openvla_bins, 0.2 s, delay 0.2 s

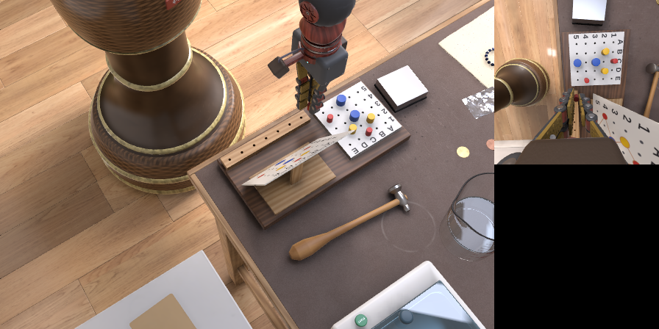R 122 -119 1031, 2 44 90, 54 75 -38, 9. Camera 970, -3 -44 -90

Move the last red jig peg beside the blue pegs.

156 119 133 128 128 128 14
